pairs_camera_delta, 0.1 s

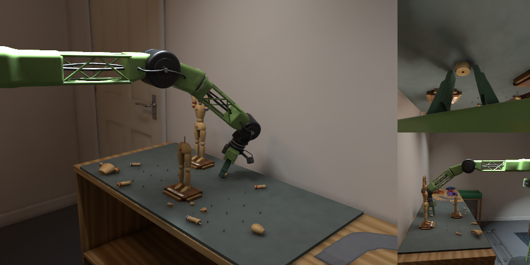R 100 178 1630, -40 84 38, -31 26 -91, 39. Base. Camera 1487, 1 -96 -28

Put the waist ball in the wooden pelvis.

position x=+0 y=+8 z=+2 rotation rx=-0.3 ry=+0.6 rz=-0.3 grip=-39 | base forward=+0 left=+0 turn_left=+0.0
